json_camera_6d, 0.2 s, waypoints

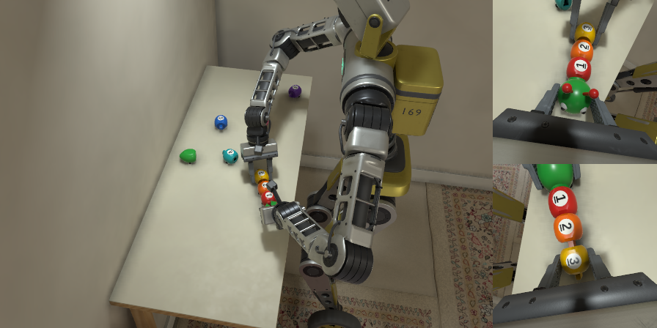R 48 43 1524, 9 90 43, -97 17 -16, 47. L 82 143 1424, -16 4 99, 97 -17 16, 55. Base. Camera 1898, 0 -69 -73
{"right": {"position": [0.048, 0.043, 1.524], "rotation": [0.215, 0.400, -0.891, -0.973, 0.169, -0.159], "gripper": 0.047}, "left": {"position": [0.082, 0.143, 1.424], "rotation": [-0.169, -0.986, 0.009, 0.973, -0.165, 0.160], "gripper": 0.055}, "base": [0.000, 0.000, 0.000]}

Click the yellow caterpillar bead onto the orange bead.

{"right": {"position": [0.051, 0.051, 1.517], "rotation": [0.215, 0.400, -0.891, -0.973, 0.169, -0.159], "gripper": 0.034}, "left": {"position": [0.081, 0.140, 1.427], "rotation": [-0.169, -0.985, 0.009, 0.973, -0.166, 0.161], "gripper": 0.042}, "base": [0.000, 0.000, 0.000]}
